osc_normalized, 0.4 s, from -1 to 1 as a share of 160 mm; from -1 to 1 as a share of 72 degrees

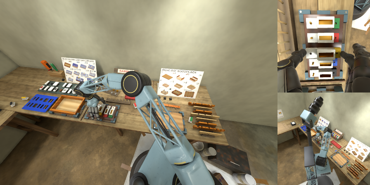R 137 783 77, 6 -19 -98, -92 -40 2, 109, tips 0 -68 176, 30 99 175, 0 64 178, -30 101 174. Base. Head 35 52. Camera 2 248 864, 50 35 -79, 58 -82 0

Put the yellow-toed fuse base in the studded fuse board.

[-0.001, -0.001, -0.052, 0.000, 0.000, 0.000, -0.24, 0.000, 0.000, 0.000, 0.000, 0.000, 0.000, 0.000, 0.000, 0.000, 0.000, 0.000, 0.000, 0.000, 0.000, 0.000, 0.000, 0.000]
